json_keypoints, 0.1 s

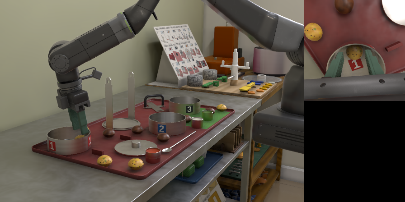R 579 416 61, -3 -17 -98, -98 20 0, 43. Base. Camera -274 1073 406, 63 -73 -24, -76 -65 0
{"arm": {"points": [583.0, 436.4, 178.7, 609.7, 409.5, 60.6, 548.0, 422.1, 60.6]}, "base": [0.0, 0.0, 0.000]}

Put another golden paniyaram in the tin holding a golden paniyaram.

{"arm": {"points": [570.8, 440.5, 200.6, 605.2, 414.0, 82.5, 530.0, 425.2, 82.5]}, "base": [-0.1, 0.1, 0.000]}
